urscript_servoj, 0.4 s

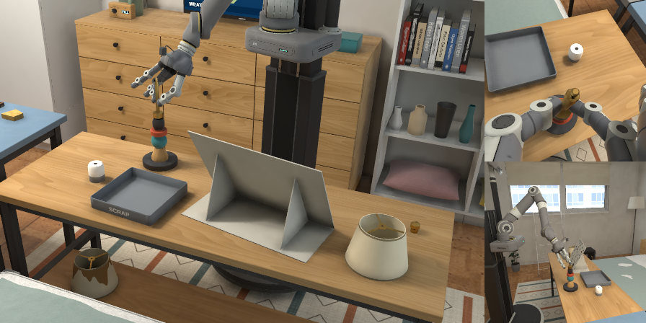R joints -34 42 -51 134 126 37 -41, 571 -123 246, 60 -15 -79, -17 -98 6, 7, tips 0 -16 176, 30 106 172, 0 14 178, -30 95 176. Torso joints 831. Base. Camera 1821 1106 940, -72 -51 -47, -59 81 3
servoj([-0.5979, 0.7417, -0.8980, 2.3398, 2.2012, 0.6435, -0.7162])
rq_move(244)
set_thumb([0.000, -0.016, 0.176])
set_index([0.030, 0.106, 0.172])
set_middle([0.000, 0.014, 0.178])
set_ring([-0.030, 0.095, 0.176])
set_torso([0.831])
set_base([0.000, 0.000, 0.0000])

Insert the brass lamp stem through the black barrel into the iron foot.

servoj([-0.5997, 0.7367, -0.9006, 2.3410, 2.2001, 0.6410, -0.7155])
rq_move(227)
set_thumb([0.000, -0.022, 0.175])
set_index([0.030, 0.108, 0.171])
set_middle([0.000, 0.020, 0.178])
set_ring([-0.030, 0.099, 0.174])
set_base([0.000, 0.000, -0.0002])
